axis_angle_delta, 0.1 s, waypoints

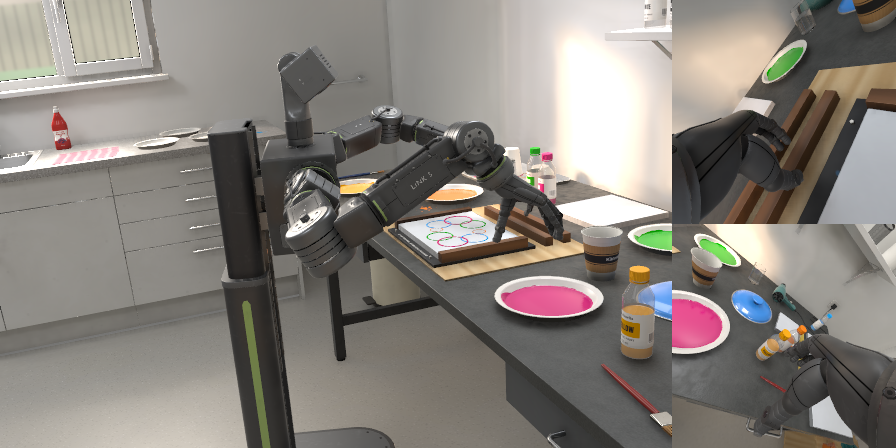R 443 -469 252, 0 0 -100, 100 0 0, 81, tips 13 -10 103, 18 89 104, 3 90 105, -11 90 102, -24 88 86. L 629 246 70, 0 -1 -100, -98 21 0, 36, tips 13 -15 104, 19 -63 105, 5 -63 105, -8 -34 55, -18 -33 50. Base. Camera 118 -1589 645, 0 96 -29, 100 -3 -9

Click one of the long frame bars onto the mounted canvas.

right position: 0.0 0.0 0.0
left position: 1.6 1.5 -0.1; rotation: 0.06 -0.06 1.00 7.5; gripper: 3.6; thumb: 0.0 0.0 0.0; index: 0.0 0.0 0.0; middle: 0.1 -0.1 0.1; ring: 0.0 0.0 0.0; little: 0.0 0.0 0.0
base: 0.0 -0.1 0.0
